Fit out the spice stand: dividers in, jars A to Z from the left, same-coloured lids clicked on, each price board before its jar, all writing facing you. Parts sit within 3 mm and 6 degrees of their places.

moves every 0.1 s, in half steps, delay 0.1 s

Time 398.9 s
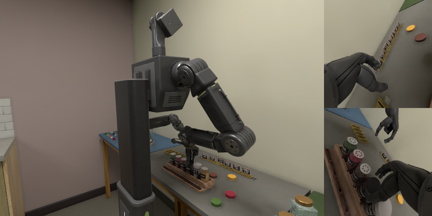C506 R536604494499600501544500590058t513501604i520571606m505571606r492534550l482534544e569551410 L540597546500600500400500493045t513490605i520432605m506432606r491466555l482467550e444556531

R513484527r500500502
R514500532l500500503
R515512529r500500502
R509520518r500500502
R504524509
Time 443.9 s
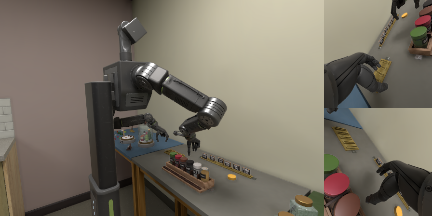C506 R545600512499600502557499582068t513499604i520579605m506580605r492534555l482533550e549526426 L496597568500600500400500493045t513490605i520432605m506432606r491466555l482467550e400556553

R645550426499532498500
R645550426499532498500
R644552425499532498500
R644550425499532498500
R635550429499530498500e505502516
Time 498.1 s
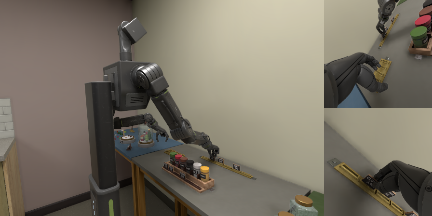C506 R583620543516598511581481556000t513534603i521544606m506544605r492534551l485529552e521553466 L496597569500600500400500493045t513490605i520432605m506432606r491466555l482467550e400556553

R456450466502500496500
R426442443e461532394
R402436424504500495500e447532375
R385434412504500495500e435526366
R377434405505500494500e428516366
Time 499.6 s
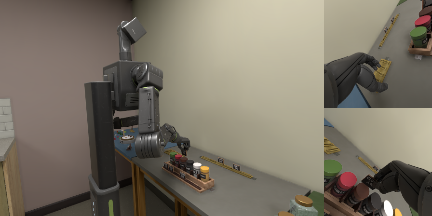C506 R528593501523596516579472554000t513534603i521544606m506544605r492534551l485529552e487552408 L496596568500600500400500493045t513490605i520432605m506432606r491466555l482467550e400556554

R442550457495500506500
R457560467495500506500
R473564478495500506500
R483564488496500508500
R491560494496500508500
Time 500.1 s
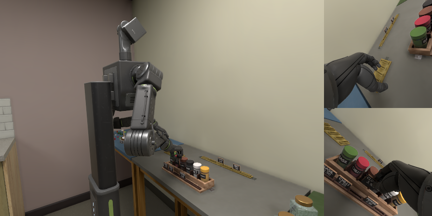C506 R518604494520597513580476555000t513534603i521544606m506544605r492534551l485529552e479548402 L496596568500600500400500493045t513490605i520432605m506432606r491466555l482467550e400556553

R495552496e505510514
R499536498498500504500
R499520498
R502508499498500501500
hold
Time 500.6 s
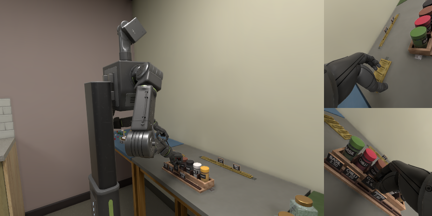C506 R517612493516598512581480555000t513534603i521544606m506544605r492534551l485529552e479549404 L496597568500600500400500493045t513490605i520432605m506432606r491466555l482467550e400556553

hold
R499500498
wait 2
R501514502501502502500
R502526503
R502530503
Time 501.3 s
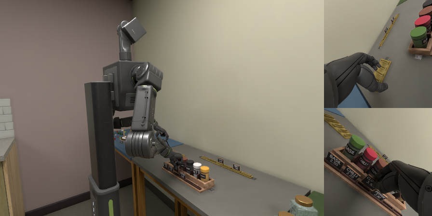C506 R517613493516598511581481555000t513534603i521544606m506544605r492534551l485529552e479550404 L496596568500600500400500493045t513490605i520432605m506432606r491466555l482467550e400556553

R501524502
hold
R500506500
hold
hold
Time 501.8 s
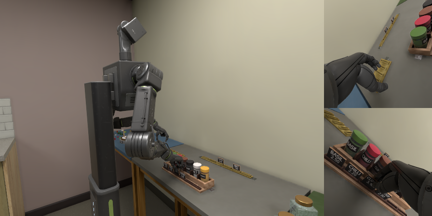C506 R518617493516598511581481555000t513534603i521544606m506544605r492534551l485529552e478551406 L496596568500600500400500493045t513490605i520432605m506432606r491466555l482467550e400556553

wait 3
R500500500500502500500
R500498500500502497500
R500500500
hold
R498504501
R500506500
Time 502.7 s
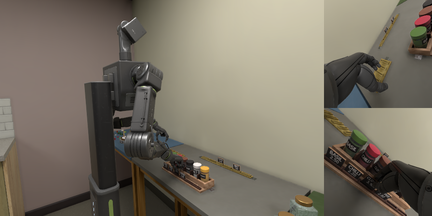C506 R518617494517598511582480554000t513534603i521544606m506544605r492534551l485529552e478551407 L496597568500600500400500493045t513490605i520432605m506432606r491466555l482467550e400556553

R500510500
R500512500
R499512498
hold
hold
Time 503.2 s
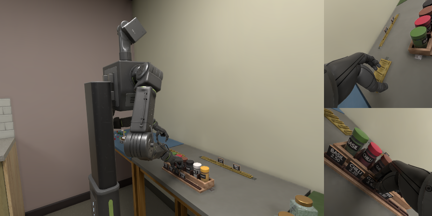C506 R518619494517598511582480554000t513534603i521544606m506544605r492534551l485529552e477551408 L496596568500600500400500493045t513490605i520432605m506432606r491466555l482467550e400556553

hold
hold
R500502500t502518493i497490496m499491496l500499500
R500504500t500499500i500499500m500499500l500501500
Ri500501500m500501500l500501500
Rt500499499i500501499m500502499l500501500
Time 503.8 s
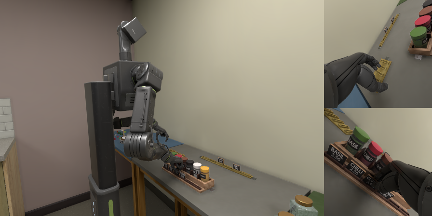C506 R518619494517598511582480554000t514533604i521545606m506545605r492534551l484529552e477552408 L496596568500600500400500493045t513490605i520432605m506432606r491466555l482467550e400556553

Rt500499499i500502499m500502499l501500500
Rt500498500i500503500m500503500
Rt500495501i500507500m500505501r500500502l500501500
Ri499506500
Rt499498501i499503500m499503500l499502498
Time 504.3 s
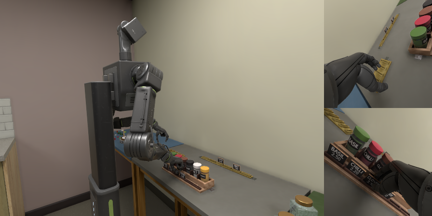C506 R518620494517598511582480554007t513529604i521548606m506549605r492534551l484529552e477552408 L496597568500600500400500493045t513490605i520432605m506432606r491466555l482467550e400556553

Rr500500502l499502499
Rl500501500
Rl500501500
Rr500500502
Rl500501499
